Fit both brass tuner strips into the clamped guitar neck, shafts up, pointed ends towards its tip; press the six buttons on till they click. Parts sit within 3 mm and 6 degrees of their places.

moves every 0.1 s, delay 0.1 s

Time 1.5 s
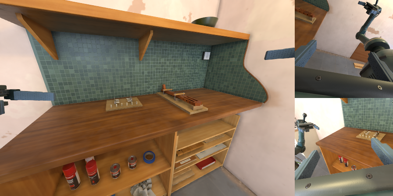C519 R567493300412511547546491588110e625562275 L448514293596514525528482406110e381574249 E487520

hold
R500498500 L500498500
R500492500e500492500 L500492500e500492500
R500485500e499485501 L500485500e500485499
R500479500e500479500 L500479500e500479500
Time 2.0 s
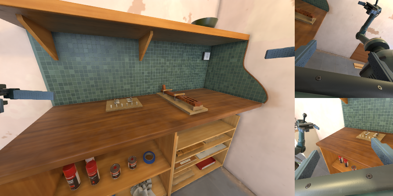C519 R567493300412511547546491588110e625562275 L448514293596514525528482406110e381573249 E487520

R500475500e502474498 L500475500e499476502
R500476500e502475498 L500476500e500476502
R500478499e501478499 L500478500e500478501
R500480500e500480500 L500480500e500480500
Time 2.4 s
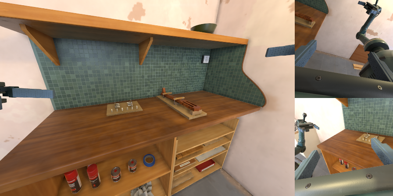C519 R567491300412511546546491589110e626560275 L448512293596514525528482406110e381572250 E487520

R500480500e500481500 L500481500e500481500
R500481500e499482501 L500482500e500482499
R500481500e500481500 L500481500e500481500
R500482500e500482500 L500481500e500481500
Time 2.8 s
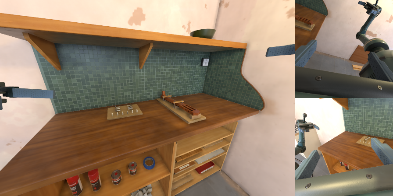C519 R567491300412511546546491589110e626560275 L448512293596514525528482406110e381572250 E487520

R500482500e500482500 L500481500e500481500
R500485500e498486502 L500485500e501485498
R500491500e497492503 L500492500e501491497
R500498500
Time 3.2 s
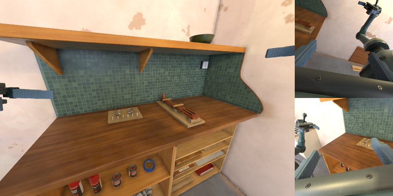C519 R567493300412511547546491588110e625562275 L448514293596514525528482406110e381574249 E487520

hold
hold
R500499500
hold
B503500500
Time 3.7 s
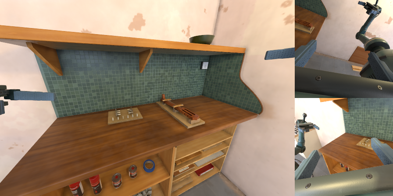C519 R567493300412511547546491588110e625562275 L448514293596514525528482406110e381574249 E487520

B513501500
B525502500
B537502500
B548503500
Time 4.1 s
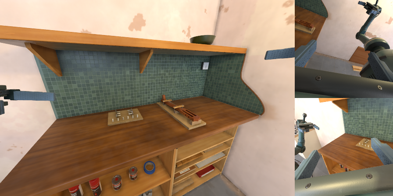C519 R568493300412511547546491588110e625562278 L448514293596514525528482406110e380574252 E487520

B556503501
B561504501
B563504500
B564504500
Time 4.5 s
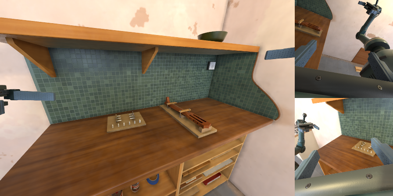C519 R567493300412511547546491588110e624562279 L448514293596514525528482406110e380574253 E487520

B561503500
B556503501
B548503501
B539503500
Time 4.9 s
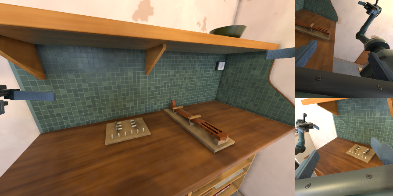C519 R567493300412511546546491589110e625562277 L448514293596514525528481406110e380574251 E487520

L500499498 B529502500
B517501500
hold
hold
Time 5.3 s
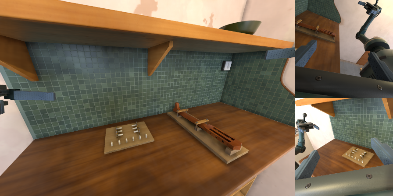C519 R567493300412511546546491589110e625562275 L448514293596514525528481406110e381574249 E487520

hold
hold
hold
hold
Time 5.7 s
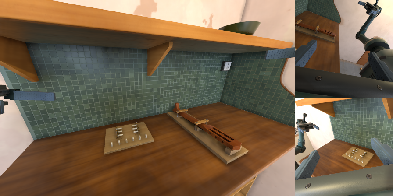C519 R567493300412511546546491588110e625562275 L448514293596514525528482406110e381574249 E487520

hold
E495505
E478521
E457541
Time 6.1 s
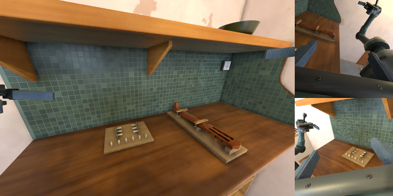C521 R565492302411511544543491590110e624561279 L446513292595514528530482406110e380573246 E485521

E447551
E458541
hold
hold
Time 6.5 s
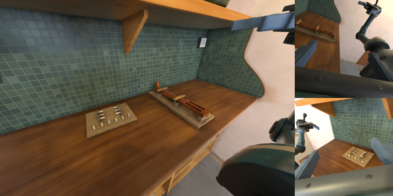C531 R550488314404511527526491596110e612557302 L435509282588514545547482414110e379569225 E475531

hold
hold
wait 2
R496504503499500500460
R491508507498501500460
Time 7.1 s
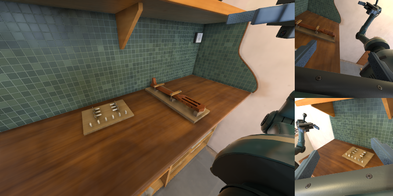C532 R549488314404511526525491596110e611557303 L434509281588514546548482414110e379568224 E474532

R483515514496501499460
R475522519495502499462
R470528524494503499500
R467530526494503498500
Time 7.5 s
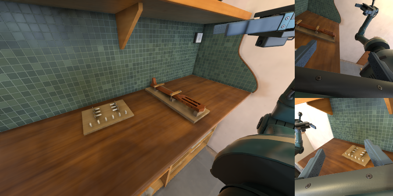C532 R541495321405514527527497596075e608563304 L434509281588514546548482414110e379568224 E474532

R466531527494503497500
R466532526494503497500
R466532526494504497500
R466532527494505497500
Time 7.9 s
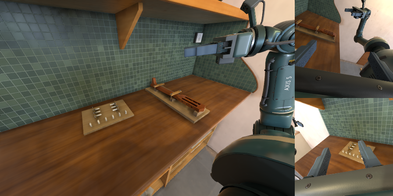C532 R526509332407520530531505595060e608566303 L434509281588514546548482414110e379568224 E474532

R466532526495505496500
R466532526495505495500
R466532526495506495500e501478508
R466532526495506495500e487492518
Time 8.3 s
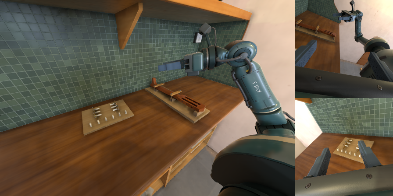C532 R511523344411529534538510592060e609559304 L434509281588514546548482414110e379568224 E474532

R466533527495506494500e474505526
R465532526495507494500e466511528
R466532525495508493500e464513526
R466532525495508493500
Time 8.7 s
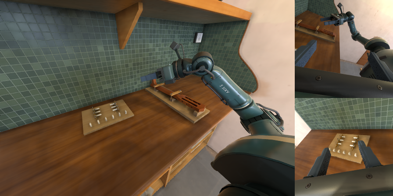C532 R496538355417539540548514587060e596563316 L434509281588514546548482414110e379568224 E474532

R467533526496508493500
R467533525496509492500
R466533525496510492500
R466533525496510492500
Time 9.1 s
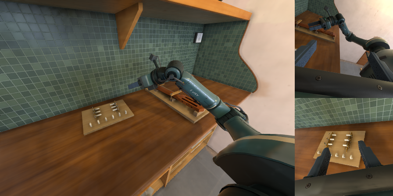C532 R482552366427550546559513579060e578567324 L434509281588514546548482414110e379568224 E474532

R467533525496511491500
R468533524497512491500
R468533524497512491500
R469532523497511491500
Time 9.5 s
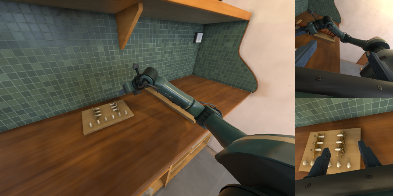C532 R467567376442561553572509568060e559569328 L434509281588514546548482414110e379568224 E474532

R472528521498511491500
R477524518499511492500
R485517513499509494500
R491510508499506496500
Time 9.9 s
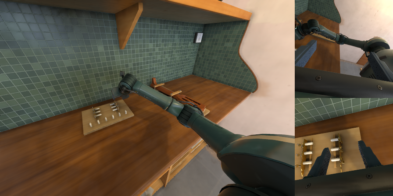C532 R455579384459569559583501556060e542567328 L434509281588514546548482414110e379568224 E474532

R496504504
hold
R501500501
hold
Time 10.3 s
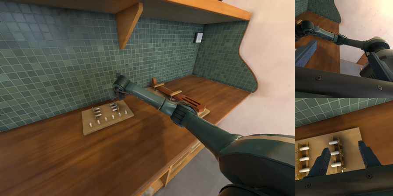C532 R454580386463571560585500553060e540567328 L434509281588514546548482414110e379568224 E474532

hold
hold
Re502496502
R500500501e507488505
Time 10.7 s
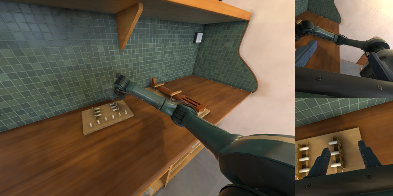C532 R454581386463571560585500553060e540566328 L434509281588514546548482414110e379568224 E474532

R499499501e509479508
Re510476508
Re510475507
R500499500e508475506
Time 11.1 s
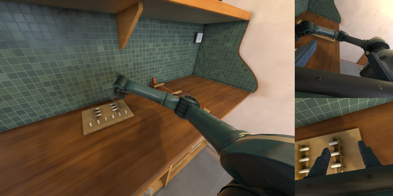C532 R454581386463571560585500553060e544556332 L434509281588514546548482414110e379568224 E474532

Re506474505
R500499500501500500500e504475504
R501500501e503477503
hold
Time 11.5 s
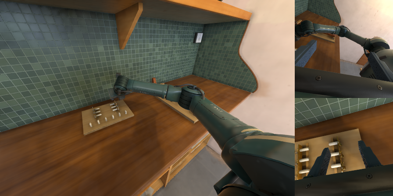C532 R454581386463570560585499553060e546546334 L434509281588514546548482414110e379568224 E474532

hold
hold
hold
R498505499500500501471
R495512498501500501500
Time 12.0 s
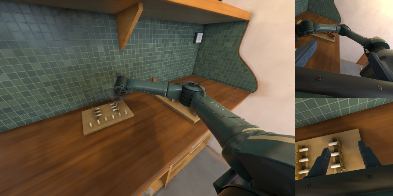C532 R454581386463570560585500553059e546546334 L434509281588514546548482414110e379568224 E474532

R492520498502500501500
R490524498503500502500
R491522498503500502500
R494516498502500501500
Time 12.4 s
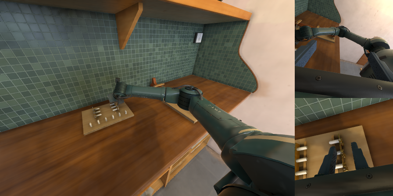C532 R450590385461568562585500553031e544551333 L434509281588514546548482414110e379568224 E474532

R497508499501500501500
hold
hold
hold
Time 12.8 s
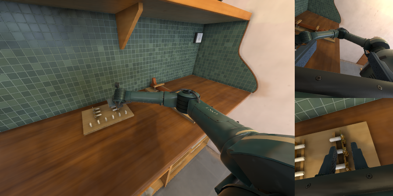C532 R449593385460566563585500553031e543552332 L434509281588514546548482414110e379568224 E474532

R500500500500500500470
hold
hold
hold
hold
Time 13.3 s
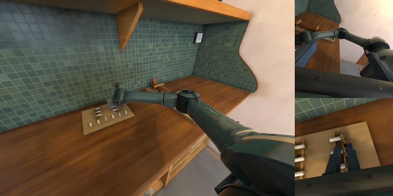C532 R449593385460566563585500553008e543552332 L434509281588514546548482414110e379568224 E474532

hold
R500496500
R501491500
R509484500
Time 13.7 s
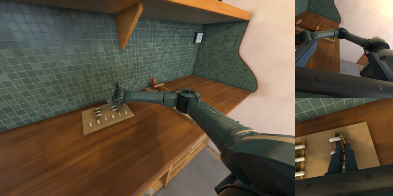C532 R449591385460566563585500553007e543552333 L434509281588514546548482414110e379568224 E474532

R524480502
R538479504
R547482504e545489500
R550484505e546490497
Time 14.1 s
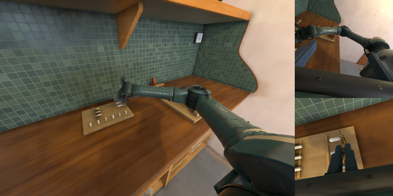C532 R464582386460566564585500553007e558547333 L434509281588514546548482414110e379568224 E474532

R550486505e547492493
R551488505500499500500e546491490
R552488505
R552489504500499500500
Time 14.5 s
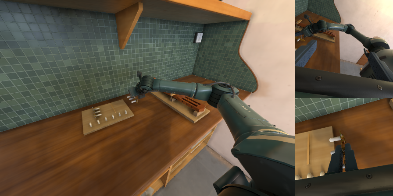C532 R486576388460566563584500554007e579544329 L434509281588514546548482414110e379568224 E474532

R552489504499499500500
R552490505
R552489505500499500500
R552489504
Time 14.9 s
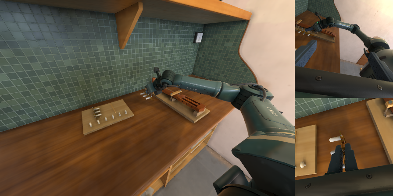C532 R509572390458566563583500555007e597542319 L434508281588514546548482414110e379568224 E474532

R552489505500499499500
R552490505
R552490504500499500500
R552489504
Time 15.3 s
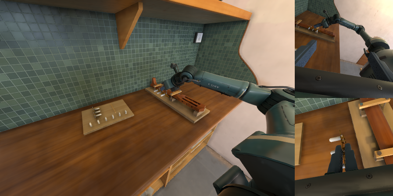C532 R532567392458566562583500556007e610540308 L434508281588514546548482414110e379568224 E474532

R552490505500499500500
R552490505
R553492504499499500500
R553494504
